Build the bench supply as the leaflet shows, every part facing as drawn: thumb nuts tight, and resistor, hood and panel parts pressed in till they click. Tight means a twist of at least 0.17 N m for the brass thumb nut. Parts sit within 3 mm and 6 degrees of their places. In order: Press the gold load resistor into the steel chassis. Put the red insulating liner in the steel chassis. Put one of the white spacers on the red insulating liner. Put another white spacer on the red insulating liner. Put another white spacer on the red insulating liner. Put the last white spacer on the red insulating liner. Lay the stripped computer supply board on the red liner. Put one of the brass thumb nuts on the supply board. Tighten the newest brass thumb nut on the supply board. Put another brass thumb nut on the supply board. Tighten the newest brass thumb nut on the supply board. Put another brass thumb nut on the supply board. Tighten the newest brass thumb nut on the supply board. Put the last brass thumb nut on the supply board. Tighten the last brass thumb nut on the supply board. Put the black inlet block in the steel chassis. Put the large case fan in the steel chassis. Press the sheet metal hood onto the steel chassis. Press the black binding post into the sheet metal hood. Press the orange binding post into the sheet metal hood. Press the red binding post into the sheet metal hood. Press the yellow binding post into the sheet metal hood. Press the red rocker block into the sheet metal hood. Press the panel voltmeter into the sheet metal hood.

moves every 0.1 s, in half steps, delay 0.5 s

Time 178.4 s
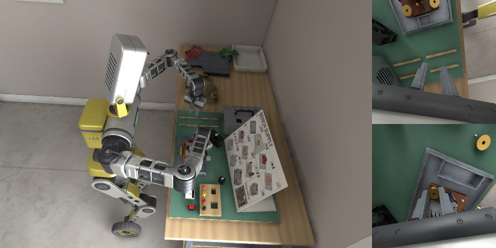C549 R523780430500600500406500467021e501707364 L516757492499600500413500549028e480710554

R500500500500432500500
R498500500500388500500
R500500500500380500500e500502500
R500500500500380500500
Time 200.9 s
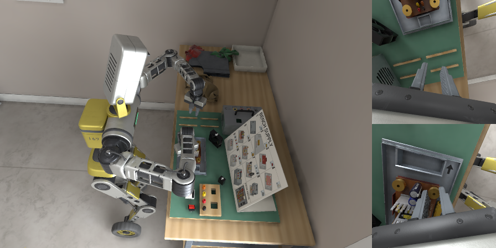C549 R505780431500600500403500476022e500709361 L516757492499600500413500549028e480710554

R500500500500604500510
R500500500500522500506
R500500500500432500500
R500500500500388500500
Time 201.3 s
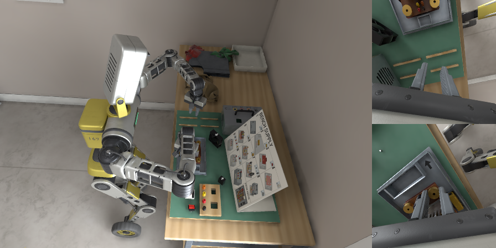C549 R505780431500600500420500561022e500709361 L516757492499600500413500549028e480710554

R500500500500380500500e500492500
R500500500500380500500
R500500500500380500500
R500500500500380500500
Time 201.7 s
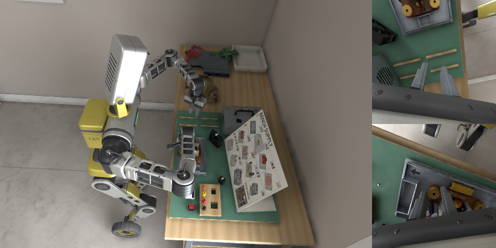C549 R505780431500600500433500574028e500709361 L516757492499600500413500549028e480710554

R500500500500396500489
R500500500500478500500
R500500500500568500500
R500500500500612500500e500494500
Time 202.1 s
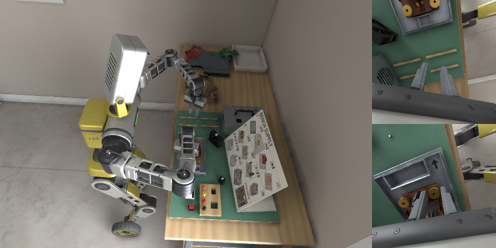C549 R505780431500600500400500495028e500709361 L516757492499600500413500549028e480710554

R500500500500620500493
R500500500500620500504
R500500500500620500500
R500500500500620500500
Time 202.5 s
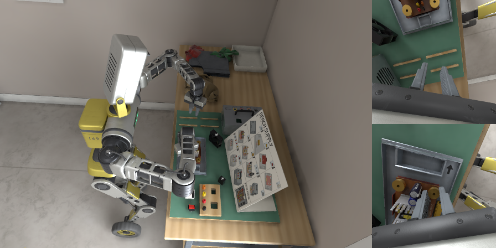C549 R505780431500600500403500476022e500709361 L516757492499600500413500549028e480710554

R500500500502604500510
R500500500500522500506
R500500500500432500500e500494502
R500500502500388500500
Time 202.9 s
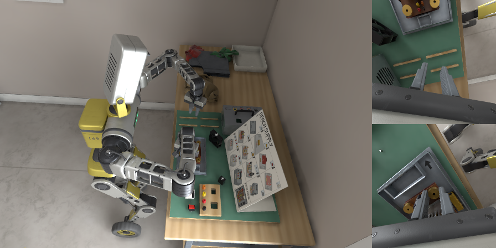C549 R505780431500600500420500560022e500709361 L516757492499600500413500549028e480710554

R500500500500380500500
R500500500500380500500
R500500500500380500500e500494500
R500500500500380498500
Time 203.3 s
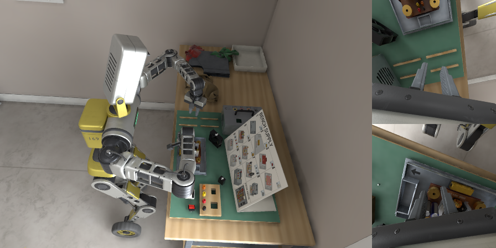C549 R505780431500600500433500574028e500709361 L516758492499600500413500549028e480710554

R500500500500396498488
R500500500500474500500
R500500500500560500500
R500500500500604500500
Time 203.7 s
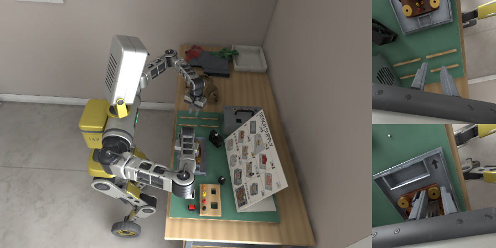C549 R505780431500600500400500494028e500709361 L516757492499600500413500549028e480710554

R500500500500612502495e502496504
R500500500500612502500
R500500500500610500500
R500500500500610500500
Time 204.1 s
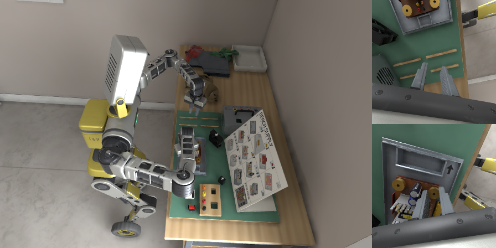C549 R505780431500600500404501473021e500709361 L516757492499600500413500549028e480710554

R500500500500604500500
R500500500500566500500
R500500500500524500500
hold
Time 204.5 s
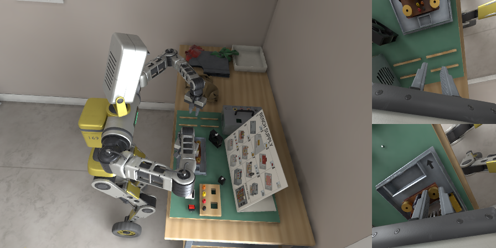C549 R505780431500600500415500553021e500709361 L516758492499600500413499549028e480709554

hold
R500500500500454500510
R500500500500408500507e500492502
R500500500500390500500
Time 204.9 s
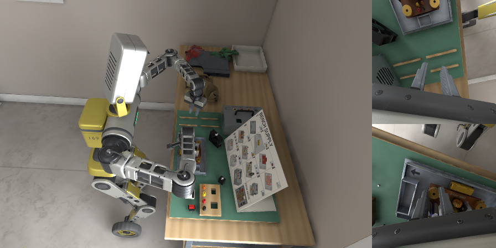C549 R505780431500600500451500587021e500710361 L516757492499600500413500549028e480709554

R500498500500390500500
R500498500500390500500
R500500500500388500500
R500500500500388500500
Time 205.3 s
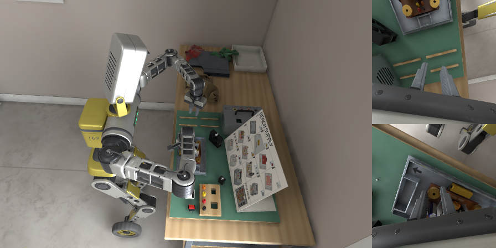C549 R505780431500600500425500566028e500709361 L516758492499600500413500549028e480709554

R500500500500404500489
R500500500500484500500e500494500
R500500500500570500500
R500500500500612500500
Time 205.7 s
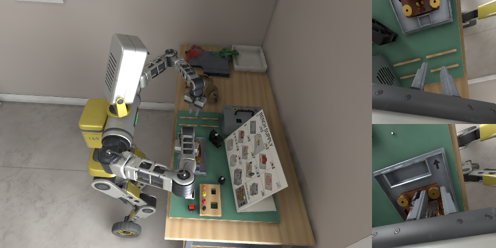C549 R505780431500600500400500490028e500709361 L516757492500600500413500549028e480710554

R500500500500620500500
R500500500500622500494e500498500
R500500500500622500500
R500500500500620500500
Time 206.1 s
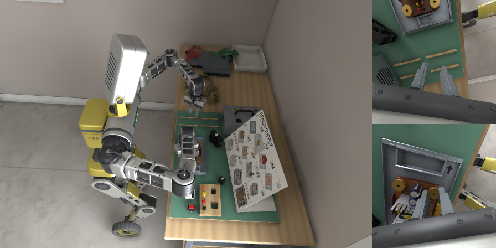C549 R505780431500600500403500476022e500709361 L516757492499600500413500549028e480710554

R500500500500604500510
R500500500500522500507
R500500500500432500500
R500500500500388500500e500494500
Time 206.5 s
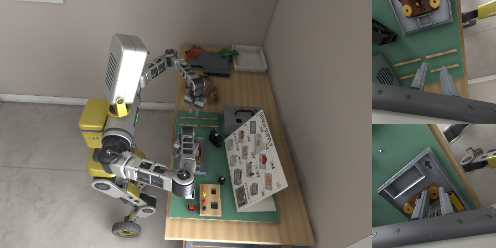C549 R505780431500600500421500561021e500709361 L516757492499600500413500549028e480710554

R500500500500380500500
R500500500500380500500
R500500500500380500500
R500500500500380500500
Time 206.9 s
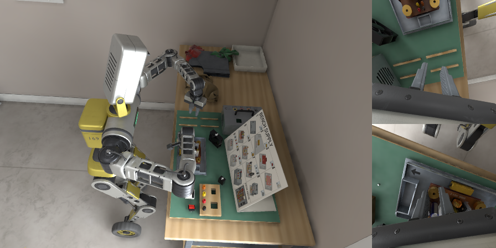C549 R505780431500600500433500574021e500710361 L516757492499600500413500549028e480710554

R500500500500396500488
R500500500500478500500e500492502
R500500500500568500500
R500500500500612500500
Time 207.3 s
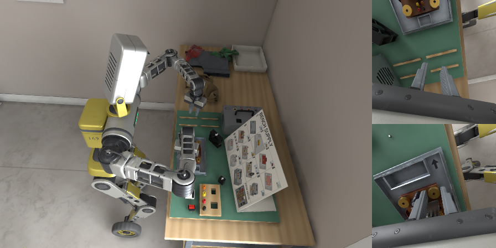C549 R505780431500600500400500495028e500709361 L516757492499600500413500549028e480710554

R500500500500620500495
R500500500500620500500
R500500500500620500500
R500500500500620500500e500498500
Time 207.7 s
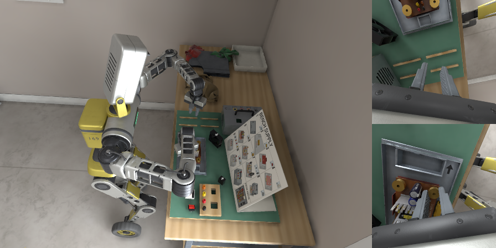C549 R505780431500600500403500476021e500708361 L516758492499600500413500549028e480710554

R500500500500604500510
R500500500500522500507
R500500500500432500500
R500500500500388500500
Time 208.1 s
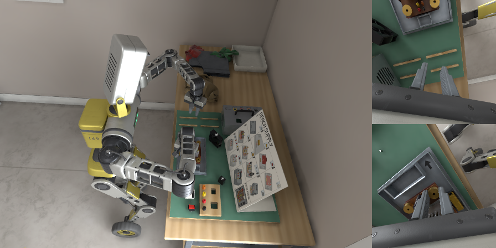C549 R505780431500600500420500561021e500710361 L516757492499600500413500549028e480710554

R500500500500380500500
R500500500500380500500e500494500
R500500500500380500500
R500500500500380500500
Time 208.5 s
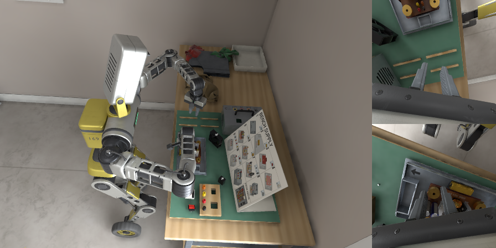C549 R505780431500600500433500574028e500709361 L516757492499600500413500549028e480710554

R500500500500396500489
R500500500500478500500
R500500500500568500500e500496500
R500500500500612500500
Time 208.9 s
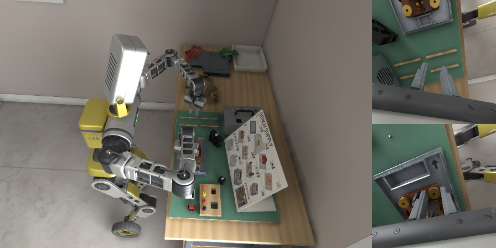C549 R505780431500600500400500495028e500709361 L516757492499600500413500549028e480710554

R500500500500620500495
R500500500500620500500
R500500500500620500500e500498500
R500500500500620500500
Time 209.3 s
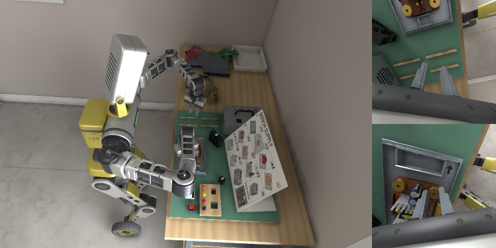C549 R505780431500600500403500476021e500709361 L516757492499600500413500549028e480710554

R500500500500604500510
R500500500500522500507
R500500500500432500500
R500500500500388500500
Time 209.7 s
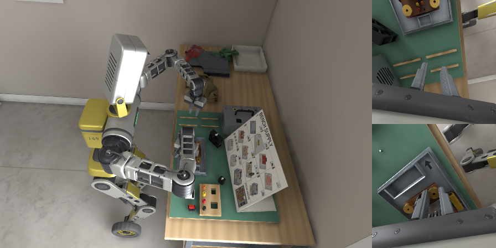C549 R505780431500600500420500561021e500709361 L516757492499600500413500549028e480710554

R500500500500380500500e500494500
R500500500500380500500
R500500502500380500500
R500500500500380500500
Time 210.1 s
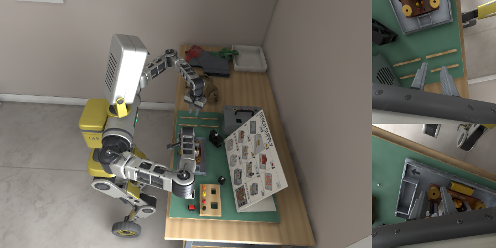C549 R505780431500600500433500574028e500709361 L516757492499600500413500549028e480710554

R500500500500396500489
R500500500500478500500
R500500500500568500500e500496500
R500500500500612500500
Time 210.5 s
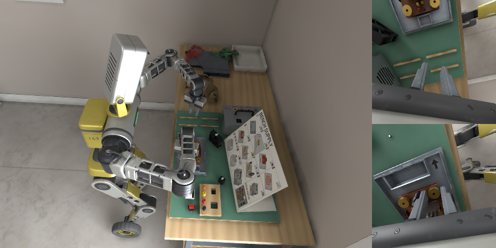C549 R505780431500600500400500494028e500709361 L516757492499600500413500549028e480710554

R500500500500620500500
R500500500500620500494
R500500500500620500500e500498500
R500500500500622500500
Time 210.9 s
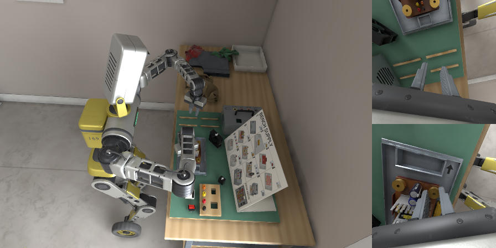C549 R505780431500600500403500476022e500709361 L516757492499600500413500549028e480710554

R500500500500606500510
R500500500500524500507
R500500500500438500500
R500500500500398500500
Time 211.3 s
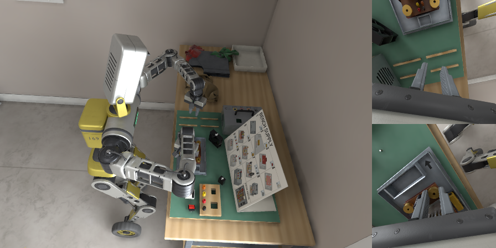C549 R505780431500600500420500560021e500709361 L516757492499600500413500549028e480710554

R500500500500390500500e500494500
R500500500500388500500
R500500500500388500500
R500500500500388500500
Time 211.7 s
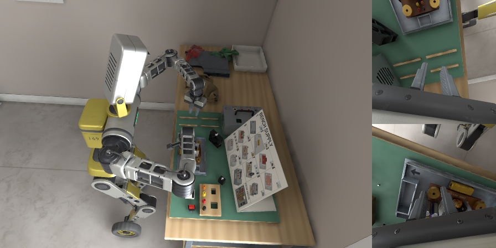C549 R505780431500600500435500576028e500710361 L516757492499600500413500549028e480710554

R500500500500396500500
R500500500500436500500
R500500500500476500500
hold
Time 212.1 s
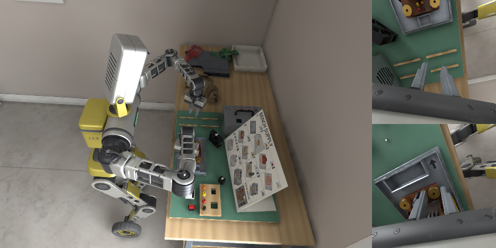C549 R505780431500600500400500504028e500709361 L516757492499600500413500549028e480710554

hold
R500500500500548500488
R500500500500592500500e500494500
R500500500500610500500
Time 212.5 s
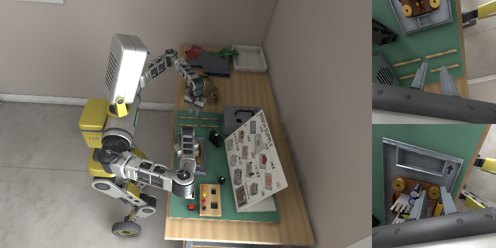C549 R505780431500600500411500455028e500709361 L516757492499600500413500549028e480710554

R500500500500612500500
R500500500500612500493
R500500500500610500504
R500500500500612500500e500498500
